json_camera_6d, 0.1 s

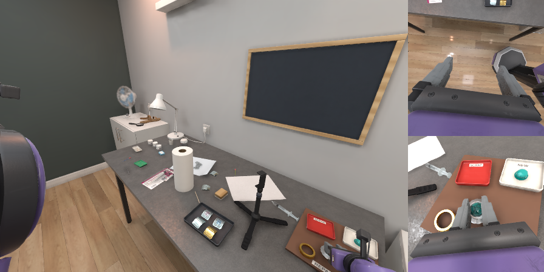R 456 397 571, 23 25 94, 96 11 -26, 25. L -393 67 348, 28 76 59, 64 32 -70, 94. Base. Camera 628, 0 -93 -37
{"right": {"position": [0.456, 0.397, 0.571], "rotation": [0.166, -0.962, 0.214, 0.959, 0.107, -0.262], "gripper": 0.025}, "left": {"position": [-0.393, 0.067, 0.348], "rotation": [0.722, -0.570, 0.393, 0.635, 0.320, -0.703], "gripper": 0.094}, "base": [0.000, 0.000, 0.000]}

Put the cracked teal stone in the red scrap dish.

{"right": {"position": [0.461, 0.378, 0.582], "rotation": [0.166, -0.962, 0.215, 0.959, 0.107, -0.261], "gripper": 0.021}, "left": {"position": [-0.393, 0.067, 0.348], "rotation": [0.721, -0.570, 0.393, 0.635, 0.320, -0.703], "gripper": 0.094}, "base": [0.000, 0.000, 0.000]}
